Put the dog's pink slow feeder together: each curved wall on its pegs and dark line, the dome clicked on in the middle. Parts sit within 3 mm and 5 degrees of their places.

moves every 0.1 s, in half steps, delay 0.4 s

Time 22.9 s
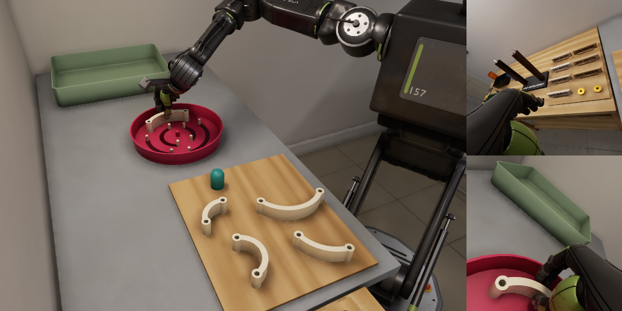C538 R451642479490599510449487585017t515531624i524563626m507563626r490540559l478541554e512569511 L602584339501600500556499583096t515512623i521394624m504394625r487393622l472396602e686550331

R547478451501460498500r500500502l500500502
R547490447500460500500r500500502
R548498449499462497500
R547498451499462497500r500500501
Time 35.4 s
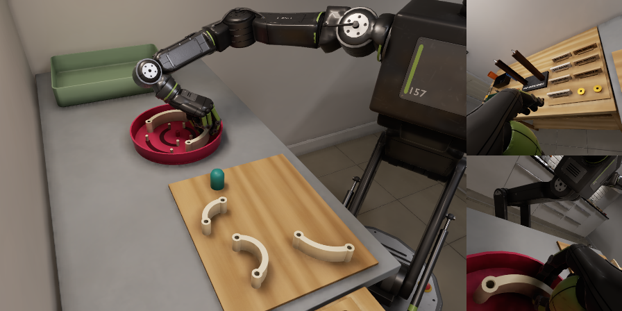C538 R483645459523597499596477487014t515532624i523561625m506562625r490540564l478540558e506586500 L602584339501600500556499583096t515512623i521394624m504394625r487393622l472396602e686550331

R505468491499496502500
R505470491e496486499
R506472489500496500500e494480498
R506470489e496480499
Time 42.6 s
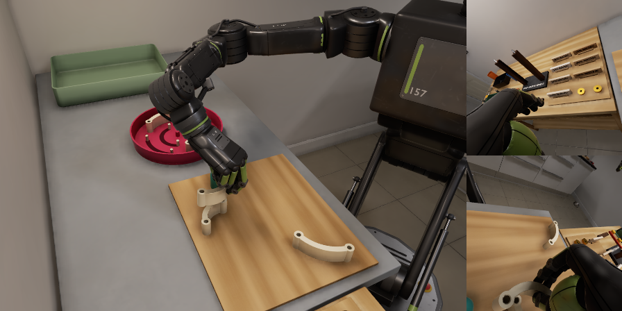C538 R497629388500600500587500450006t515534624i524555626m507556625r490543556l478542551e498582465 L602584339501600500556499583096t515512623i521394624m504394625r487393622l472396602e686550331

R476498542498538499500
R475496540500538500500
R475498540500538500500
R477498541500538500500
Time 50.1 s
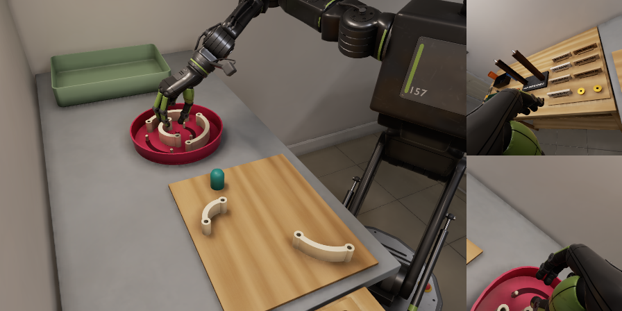C538 R468629441486598489416482450024t515528625i524567626m506567626r490541565l478540559e526567526 L603584339501600500556500583096t515512623i521394624m504394625r487393622l472396602e686550331

R578498420504480495500
R578498418504478495500
R579498416503478497500
R578498418505478498500
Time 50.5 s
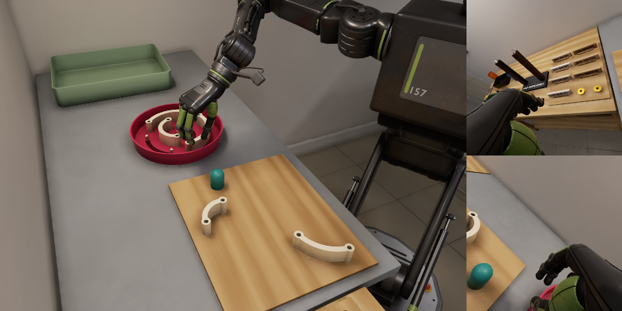C538 R484629423490599490424486436024t515528625i524567626m506567626r490540566l479539560e517570518 L602584339501600500556500583096t515512623i521394624m504394625r487393622l472396602e686550331

R578496420505478498500
R580498418505478498500e458528398
R578498418503480497500
R577496417503480497500
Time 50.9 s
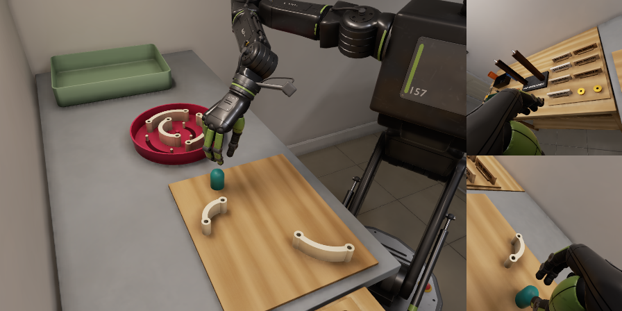C538 R501629406495599492435490425024t515528625i524567626m506567626r490540566l479539560e506578502 L602584339501600500556500583096t515512623i521394624m504394625r487393622l472396602e686550331

R578498418505480498500
R580498418504480499500
R580498420504480499500e502512382
R578498420503480499500e511506385
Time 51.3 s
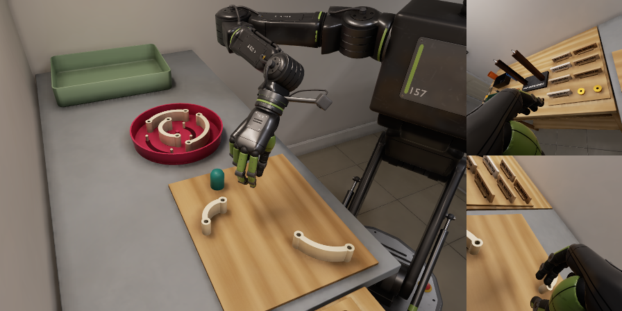C538 R518629388498600495447494415024t515528625i524567626m506567626r490540566l479539560e499584479 L602584339501600500556499583096t515512623i521394624m504394625r487393622l472396602e686550331

R574502425503482499500
R567510433503486499500
R543522456503490499500
R519528481500494500500
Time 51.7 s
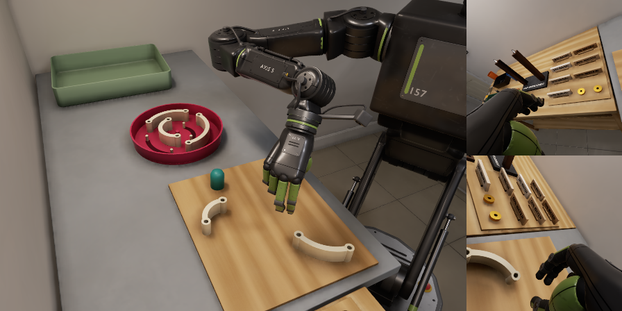C538 R535629370500600498461498408024t515528625i524567626m506567626r490540566l479539560e499587453 L602584339501600500556499583096t515512623i521394624m504394625r487393622l472396602e686550331

R505520498500496500500
hold
hold
hold
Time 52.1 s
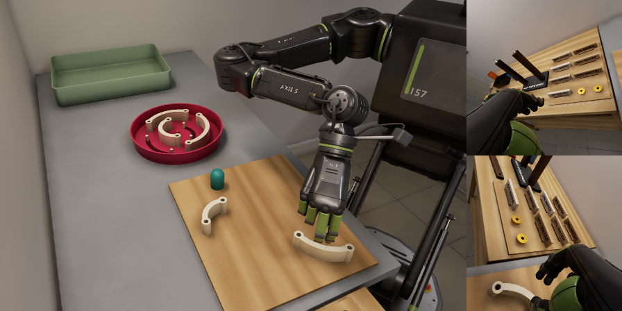C538 R547633358500600501469501405024t515528625i524567626m506567626r490540566l479539560e503590440 L603584339501600500556499583096t515512623i521394624m504394625r487393622l472396602e686550331

hold
hold
hold
R499498504
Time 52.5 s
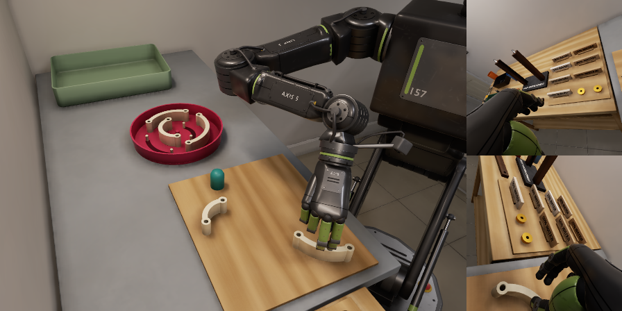C538 R547634358500600501471501404024t515528625i524567626m506567626r490540566l479539560e503591440 L603584339501600500556499583096t515512623i521394624m504394625r487393622l472396602e686550331

hold
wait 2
R502518501
R500536500498500499500
R500542500
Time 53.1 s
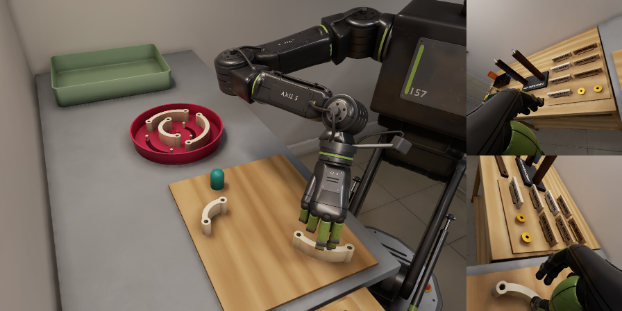C538 R547634358500600501471501404024t515528625i524567626m506567626r490540566l479539560e503591440 L603584339501600500556499583096t515512623i521394624m504394625r487393622l472396602e686550331

R499538502t500506500i500493500m500494500
R502526501
R501514503t500506500i500493500m500494500
Rt500505499i499493499m500494499
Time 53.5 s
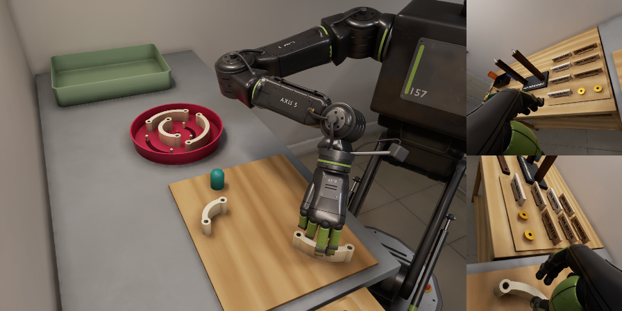C538 R547641358501600500471501404024t515528625i524567626m506567626r490540566l479539560e503594441 L603584339501600500556499583096t515512623i521394624m504394625r487393622l472396602e686550331

R499500502t500505500i500493500m500494500
Rt500501500i500498500m500494500e499490497
Rt500506498i499497499m500499499l500500499
Rt501512496i498496498m500498498r500501498l500500498
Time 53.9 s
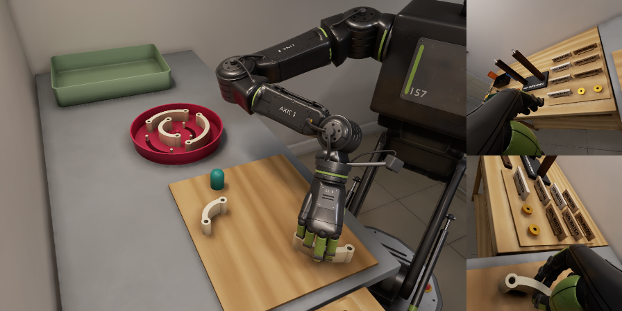C538 R547645358501600500471500404010t515534625i524559626m506559626r490540566l479539560e504596441 L603584339501600500556499583096t515512623i521394624m504394625r487393622l472396602e686550331

Rt501516494i498494497m500496496r500500497l501500497
Rt501514495r500500497
Ri499491497m499493497r500500497l501501497
R501494503t502515495i499490497m499492497r500500497
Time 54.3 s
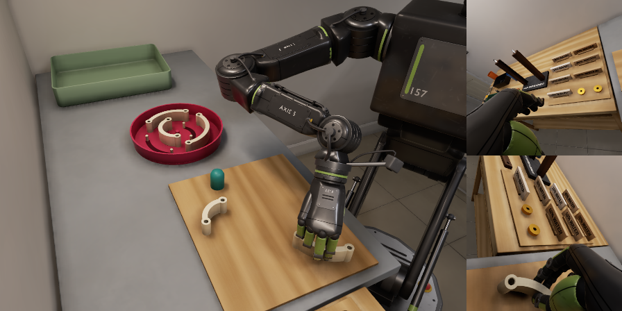C538 R547645358501600500471500404008t515534625i524557626m506558626r490540565l479539559e503595441 L603584339501600500556499583096t515512623i521394624m504394625r487393622l472396602e686550331

R501480503t502519493i498488496m499490496r500500497l500500498
R499460502t503520493r500500497l500500498
R493434508500502500500l500500498
R482422521500504500500r500501497l500501498
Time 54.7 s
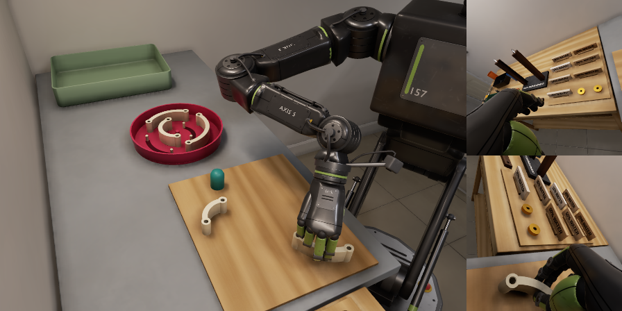C538 R547645358501600500471500404007t515536624i524557626m506558625r490540561l479540555e503595441 L603584339501600500556499583096t515512623i521394624m504394625r487393622l472396602e686550331

R457438542500506500500
R433464563500506500500
R420486573500506500500r499501499l500501499
R420496575500508500500
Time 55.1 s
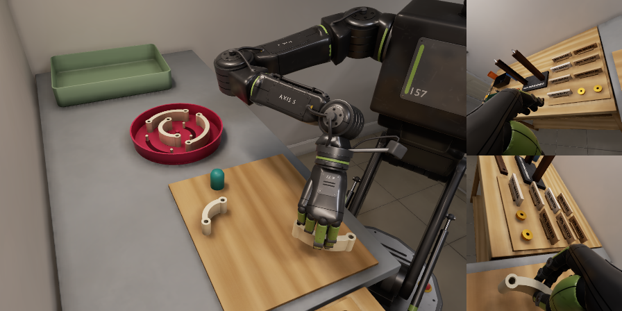C538 R544631361501600500469500405006t515536624i524557626m506557625r490541558l479540552e502589443 L603584339501600500556499583096t515512623i521394624m504394625r487393622l472396602e686550331

R421500573500508500500e497480609
R421498573502508501500r500502499l500501499e504476608
R419498573502508501500
R421498573500508500500
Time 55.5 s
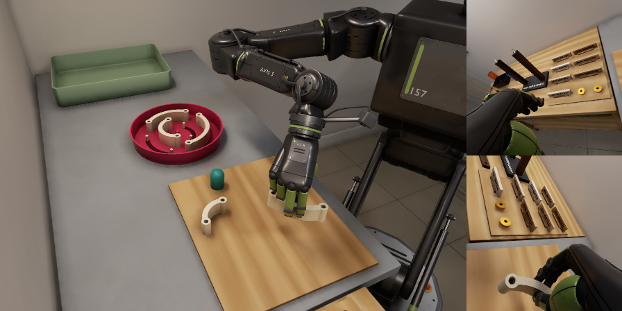C538 R529629374501600500464500407006t515536624i524557626m506557625r490541557l478541551e498586464 L602584339501600500556499583096t515512623i521394624m504394625r487393622l472396602e686550331

R420500573500510500500
R420498573500510500500
R421498572500510500500
R421498572500508500500
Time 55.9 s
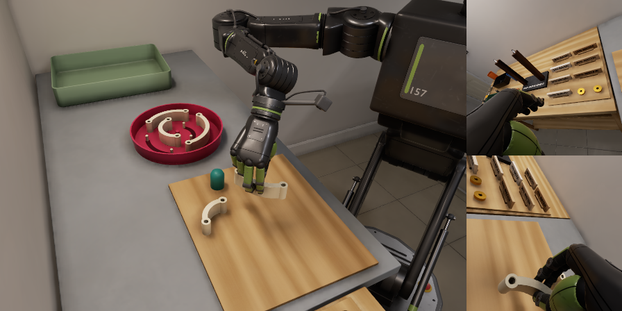C538 R511629389501600500459500409006t515536624i524557626m506557625r490543556l478542551e500581486 L602584339501600500556499583096t515512623i521394624m504394625r487393622l472396602e686550331

R421498572502508501500
R420498573502510501500
R421498572500510500500
R421498572500508500500
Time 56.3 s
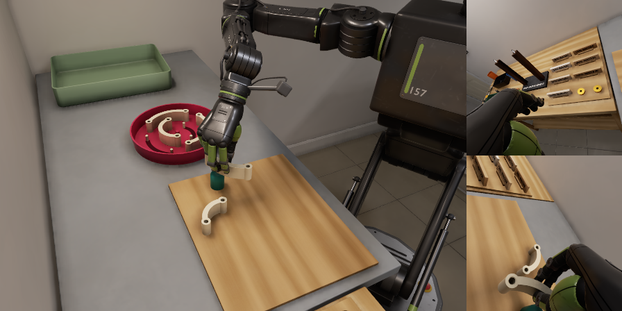C538 R493629405501600500453500412006t515536624i524557626m506557625r490543556l478542551e507577503 L602584339501600500556499583096t515512623i521394624m504394625r487393622l472396602e686550331

R423498572500508500500e520494528
R421498573501510503500e519498524
R421498572499508502500
R424500570500508500500
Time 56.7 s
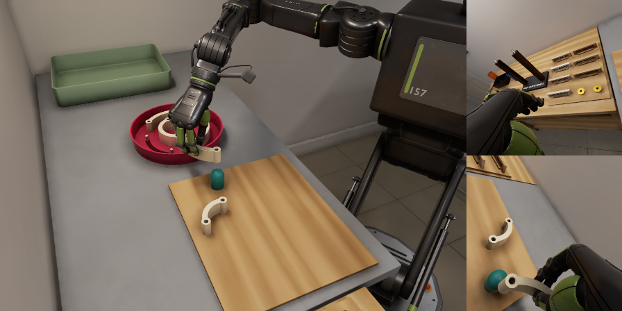C538 R476629420501600500447501415006t515536624i524557626m506557625r490543556l478542551e513573513 L602584339501600500556499583096t515512623i521394624m504394625r487393622l472396602e686550331

R428506565502508501500
R437516558502506501500
R462526535
R486530514499502502500
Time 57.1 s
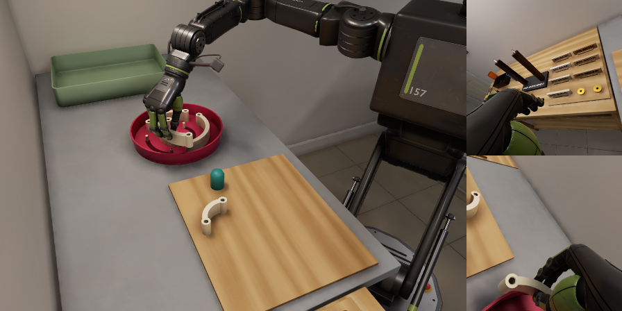C538 R456630438501600500441501419006t515536624i524557626m506557625r490543556l478542551e516572517 L602584339501600500556500583096t515512623i521394624m504394625r487393622l472396602e686550331

R500518500499502502500
R503504499
hold
hold
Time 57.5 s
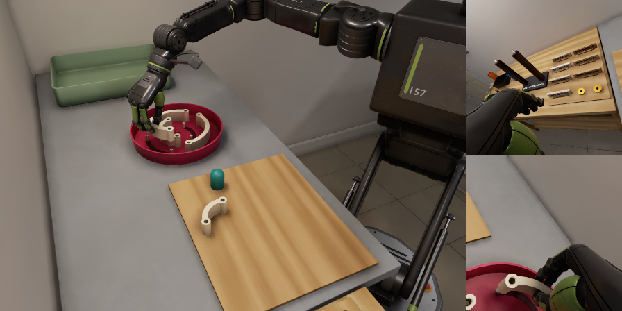C538 R449635444501600500439501421006t515536624i524557626m506557625r490543556l478542551e516572516 L602584339501600500556500583096t515512623i521394624m504394625r487393622l472396602e687550331

hold
Ri497488495
R503496497
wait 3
R504510501498498499500
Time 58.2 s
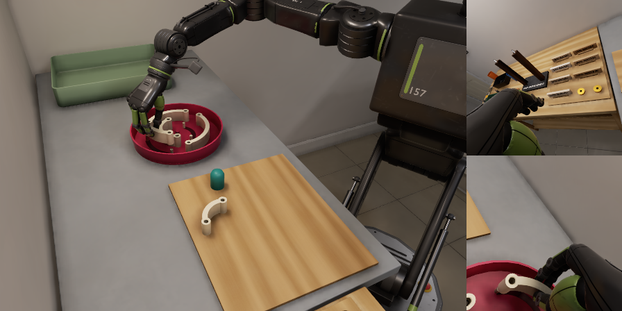C538 R449636444501600500439501421006t515536624i524557626m506557625r490543556l478542551e516572516 L602584339501600500556499583096t515512623i521394624m504394625r487393622l472396602e686550331

R504520501494498500500
R504520501
R501514503
R502510501
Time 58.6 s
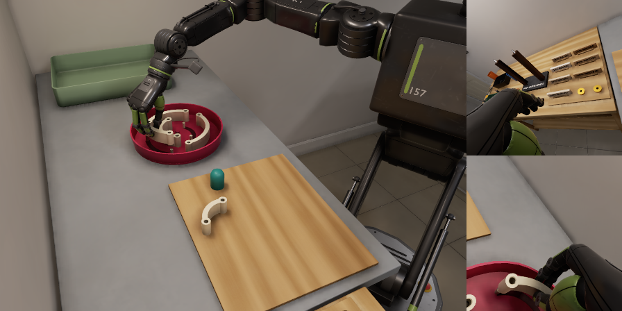C538 R449636444501600500439500421006t515535624i524557626m506557625r490543556l478542551e515572516 L602584339501600500556499583096t515512623i521394624m504394625r487393622l472396602e686550331

R503508499
R503508499499500502500
R502510501497500503500
R504514501494500504500
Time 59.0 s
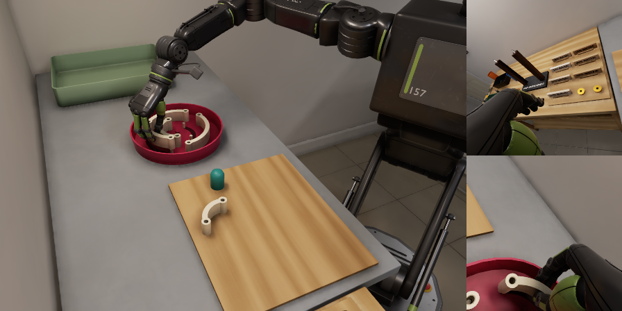C538 R449641444501600498439498421006t515535624i524557626m506557625r490543556l478542551e515572516 L602584339501600500556500583096t515512623i521394624m504394625r487393622l472396602e686550331

R504514501494500506500
R504512501494500506500
R504510501494500504500
hold
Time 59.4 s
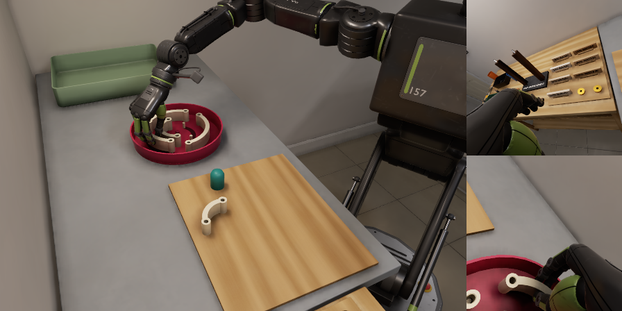C538 R449643444499600496439496421006t515535624i524557626m506557625r490543556l478542551e516572516 L602584339501600500556499583096t515512623i521394624m504394625r487393622l472396602e686550331

hold
hold
R502500501t502510497i499494498m500495498
R504498501t499500500i500500501m500499500
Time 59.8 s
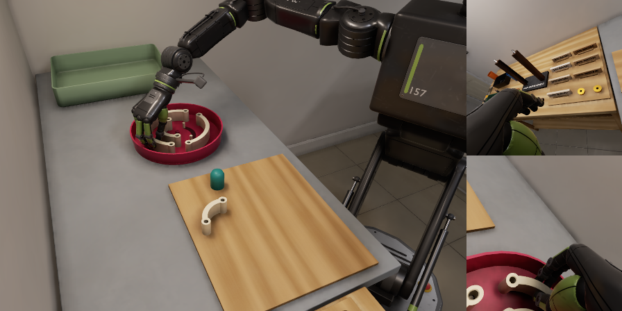C538 R449646444496600491439491421006t515536624i524557626m506557625r490543556l478542551e516572517 L603584339501600500556500583096t515512623i521394624m504394625r487393622l472396602e686550331

Rt500498500i500502500m500502500
Rt500496500i500503499m500503499
hold
Rt500499500
R503492499
R503478499i500501500r500498502l500499502
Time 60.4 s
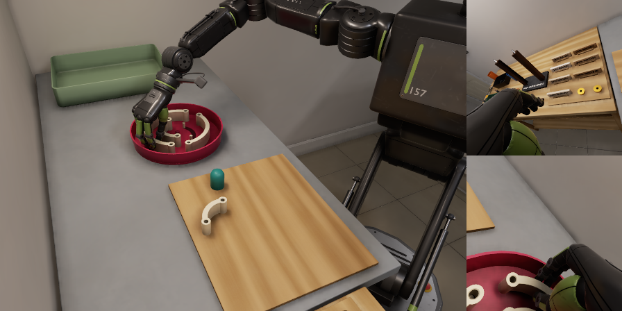C538 R449646444496600491440491421010t515534624i524559626m506559626r490543556l478542551e516572517 L602584339501600500556499583096t515512623i521394624m504394625r487393622l472396602e686550331

R503460499500498500500t500495500i500506500m500505500r500498504l500498504
R504442495500486500500l501497504
R508432488500474500500i500504500r500499506l500499504
R518440473502466501500l500500503
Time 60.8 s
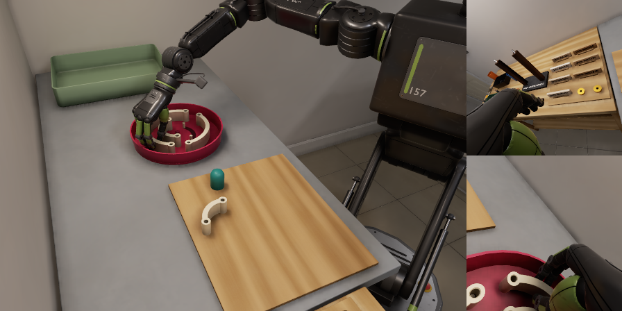C538 R450645445496600492440491421014t515532624i524561625m506561625r490543556l478542551e517572517 L602584339501600500556500583096t515512623i521394624m504394625r487393622l472396602e686550331

R528456459502462501500r500499504l500500503
R533476450503462499500r500500502
R536488447503462499500r500500502l501500502
R535496449502462501500
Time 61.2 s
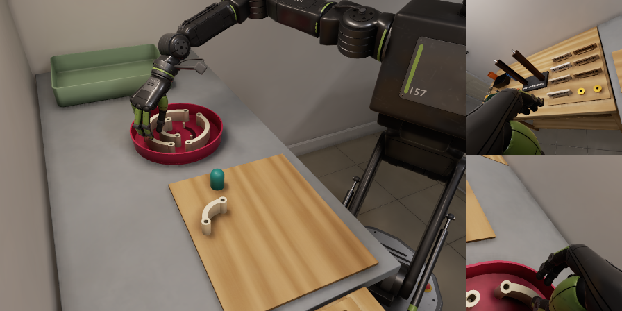C538 R451633443497600491450491414024t515527624i524567625m506566625r490541562l478540556e517572518 L602584339501600500556500583096t515512623i521394624m504394625r487393622l472396602e686550331

R533496450502462501500l501500501
R533496448503462499500
R533496450503462499500
R535498451502462501500
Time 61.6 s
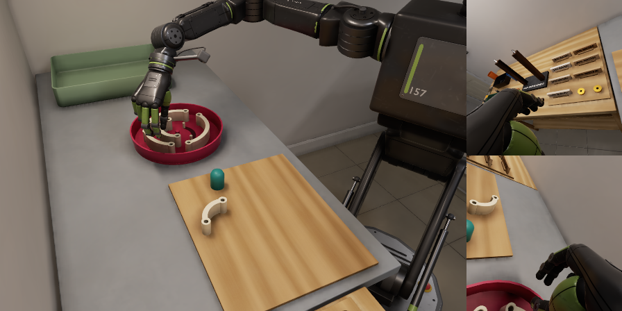C538 R458629432500600493476493403024t515527624i524567625m506566625r490540565l478539559e513574512 L602584339501600500556499583096t515512623i521394624m504394625r487393622l472396602e686550331

R534498453502462501500
R532498452502462501500
R532498452502462501500
R534498453502462501500
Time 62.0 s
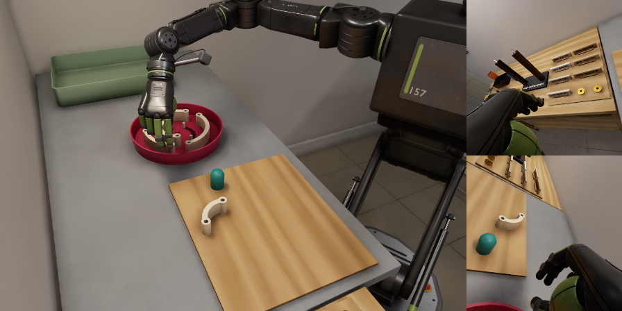C538 R464629421502600495505494400024t515527624i524567625m506566625r490540566l479539559e507576504 L602584339501600500556499583096t515512623i521394624m504394625r487393622l472396602e686550331

R534496453501462503500e478502448
R535496451501462503500
R535496451502462501500
R535498451502462501500
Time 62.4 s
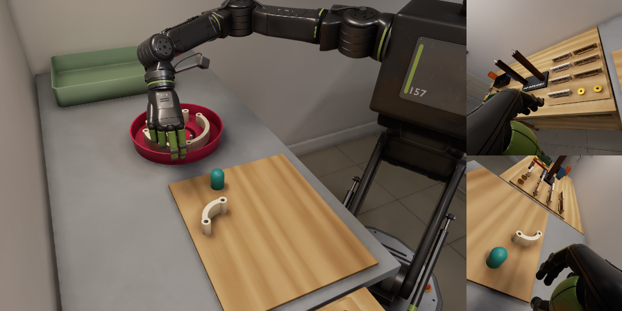C538 R471629411503600496533496406024t515527624i524567625m506566625r490540566l479539559e503579494 L602584339501600500556499583096t515512623i521394624m504394625r487393622l472396602e686550331

R535498451501462503500
R535498449501462503500
R539498446501462503500
R539502444501462503500
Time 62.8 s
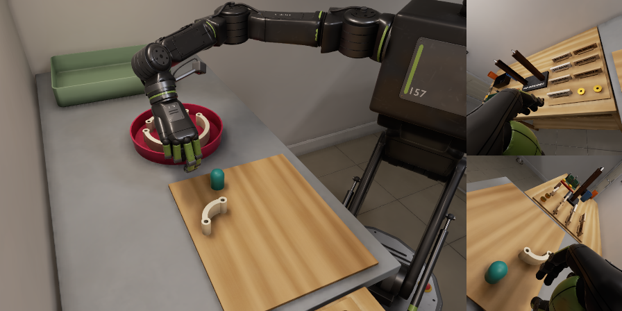C538 R478629401503600498558497419024t515527624i524567625m506566625r490540566l479539559e499580481 L602584339501600500556499583096t515512623i521394624m504394625r487393622l472396602e686550331

R538510448501464503500
R525520465502472501500
R512526483502482501500e504504465
R505518498499492502500
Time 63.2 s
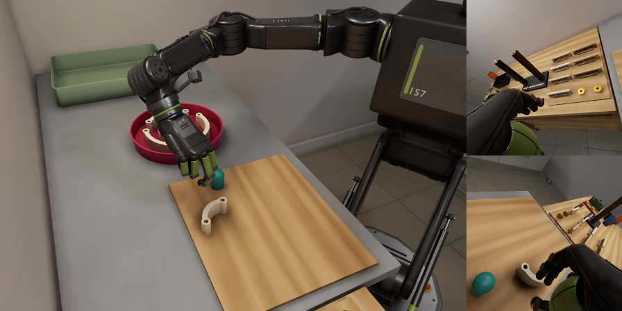C538 R487630388501600500581499442024t515527624i524567625m506566625r490540566l479539559e497581466 L602584339501600500556499583096t515512623i521394624m504394625r487393622l472396602e686550331

hold
hold
R502498501
hold
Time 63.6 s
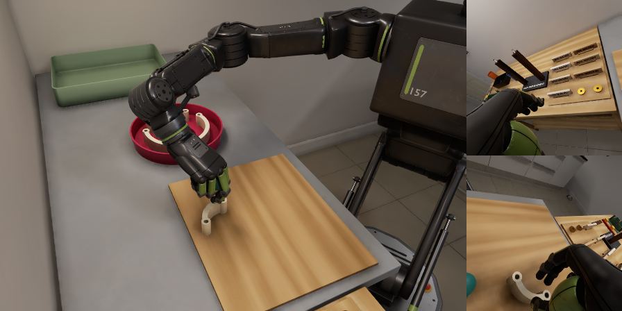C538 R490634383501600501589500454024t515527624i524567625m506566625r490540566l479539559e498582457 L602584339501600500556499583096t515512623i521394624m504394625r487393622l472396602e686550331

hold
R503516499
R501536498
R500544500
R500536500500500500500t500505500i500495500m500496500
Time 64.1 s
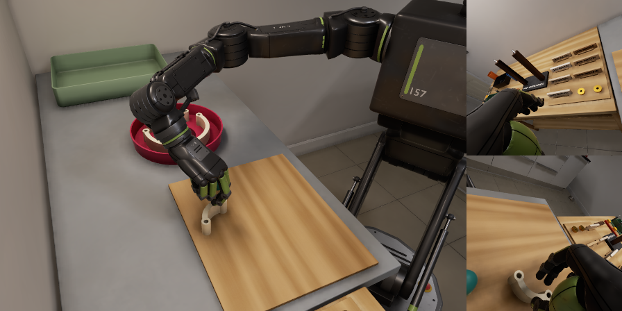C538 R490635383500600500589500454024t515527624i524567625m506566625r490540566l479539559e498582458 L602584339501600500556499583096t515512623i521394624m504394625r487393622l472396602e686550331

R502524501
R502514501t500505500i500494500m500496500
Rt500504500i500494500m500496500
Rt500504500i500494500m500496500
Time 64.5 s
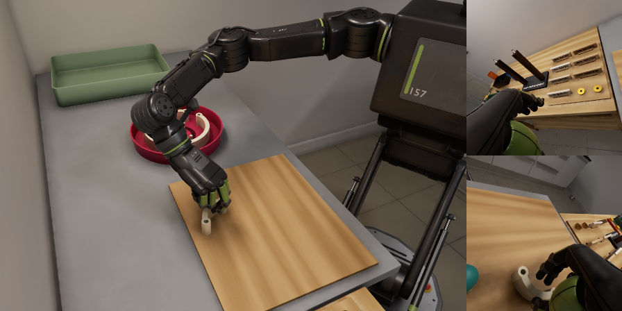C538 R490642383501600501589500454024t515527624i524566625m506566625r490540566l479539559e498586456 L602584339501600500556499583096t515512623i521394624m504394625r487393622l472396602e686550331

Rt500504500i500494500m500496500
Rt500502499i499498499m501500500
Rt501507498i499497498m500498499r500500499
Rt502512496i499495498m500496498r500500497l500500497
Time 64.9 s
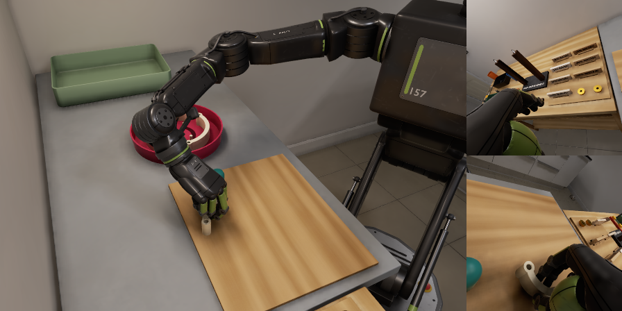C538 R490645383501600501589500454012t515533625i524559626m506560625r490540566l479539559e499587456 L602584339501600500556499583096t515512623i521394624m504394625r487393622l472396602e686550331

Rt502514496i499493498m499494498
Rr500500497
Rm499494497r500500497l501501498
Ri498493497l501501498
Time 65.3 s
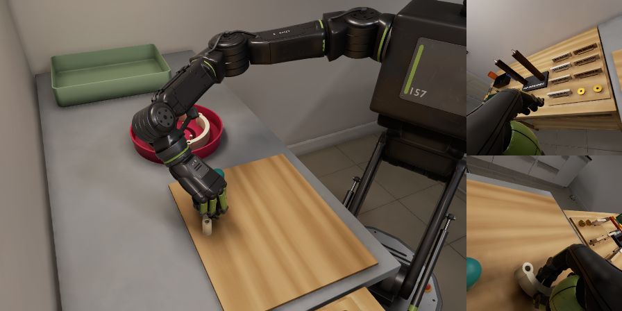C538 R490645382501600501589500454010t515534624i524558625m506560625r490540565l479539559e499587456 L602584339501600500556499583096t515512623i521394624m504394625r487393622l472396602e686550331

Rr500500497l501501498
R503498503m500495498l500500498
Rr500501497l500500498
hold
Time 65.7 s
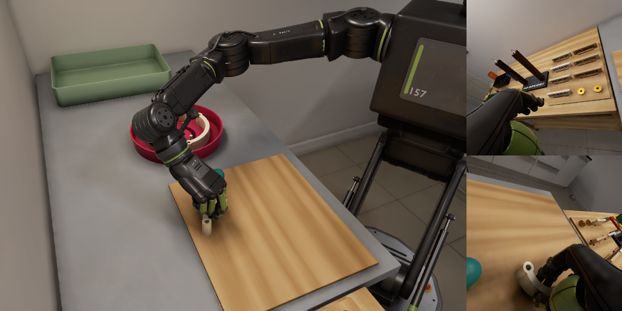C538 R490645382501600501589500454009t515534624i524557626m506559625r490540561l479540555e499587456 L602584339501600500556499583096t515512623i521394624m504394625r487393622l472396602e686550331

Ri499493498l500501498
Rr499501498
R502488501t502518494i498490497m500492497
R502470501t502520493i498489496m500492496r500501499
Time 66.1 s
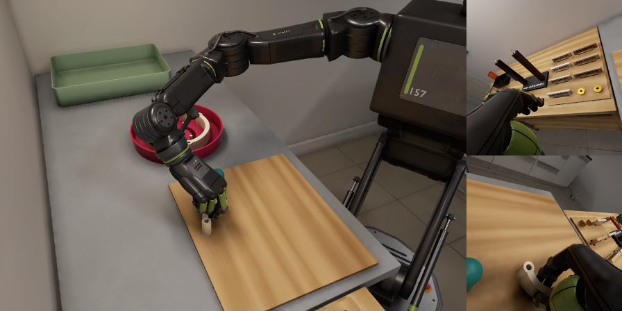C538 R490645383501600501589500454009t515534624i524557625m506559625r490541558l479540553e499587456 L602584339501600500556499583096t515512623i521394624m504394625r487393622l472396602e686550331

R501450503500502500500m499491496r500502499
R501436509500508500500
R499436521500518500500e495470538
R497448537500530500500
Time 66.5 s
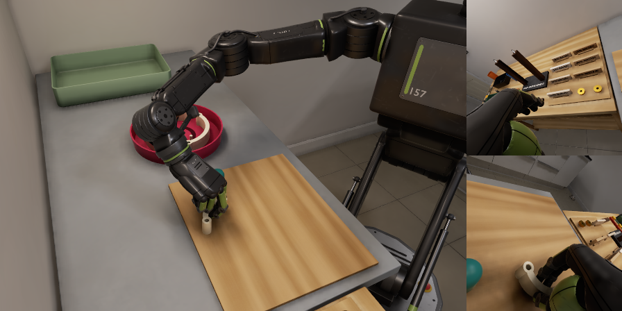C538 R490643383501600500589500454008t515535624i524557626m507558625r490542556l478541551e498586457 L602584339501600500556499583096t515512623i521394624m504394625r487393622l472396602e686550331

R493466549500536500500
R491482554500538500500
R491494554500538500500
R491498554500538500500
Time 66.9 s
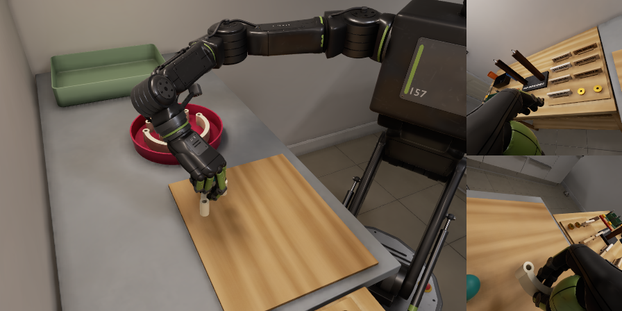C538 R489631387500600501582500443008t515535624i524557626m506558625r490543556l478541551e497581465 L602584339501600500556499583096t515512623i521394624m504394625r487393622l472396602e686550331

R492498552498538499500
R493498550498538499500
R493498550500538500500
R493496550500538500500
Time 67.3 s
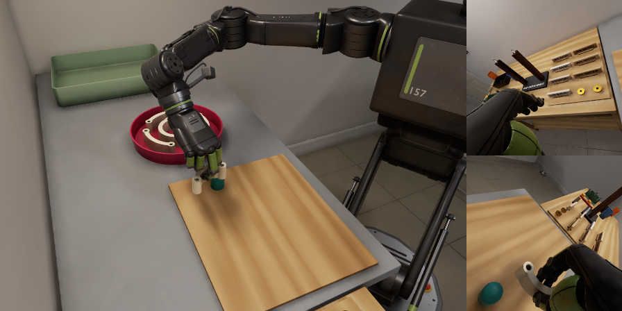C538 R486629398500600501563500422008t515535624i524557626m506558625r490543556l478541551e499579483 L602584339501600500556499583096t515512623i521394624m504394625r487393622l472396602e686550331

R493498549500538500500
R493498549500538500500
R493498549500536500500
R494498547500536500500
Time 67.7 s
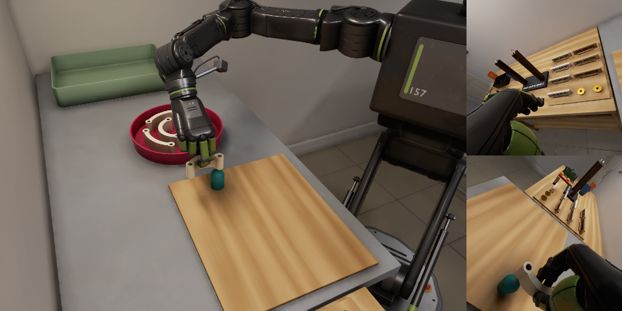C538 R484629409500600500539500408008t515535624i524557626m506558625r490543556l478541551e504577498 L602584339501600500556499583096t515512623i521394624m504394625r487393622l472396602e686550331

R494498547500538500500
R493498549500538500500
R493498549500538500500e534492542
R492498546502538501500e535496540
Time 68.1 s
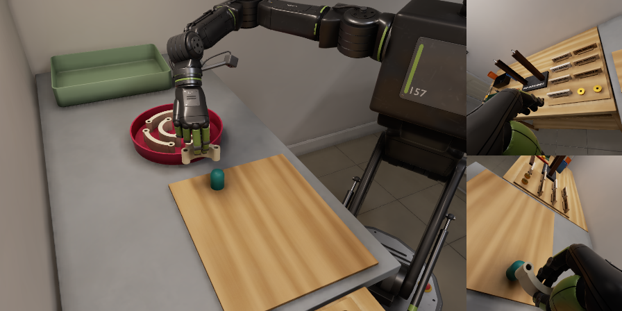C538 R482629420501600500512500401008t515535624i524557626m506558625r490543556l478541551e511575510 L602584339501600500556499583096t515512623i521394624m504394625r487393622l472396602e686550331

R492498546500538500500
R492498546500538500500
R491498548500538500500
R493498549500538500500
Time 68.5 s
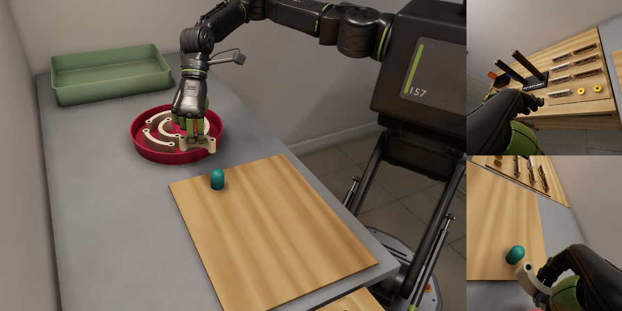C538 R480629430500600500483500402008t515535624i524557626m506558625r490543556l478541551e519573519 L602584339501600500556499583096t515512623i521394624m504394625r487393622l472396602e686550331

R493498549502538501500
R491498548502538501500
R491498548500536500500
R493500550500536500500e534492523
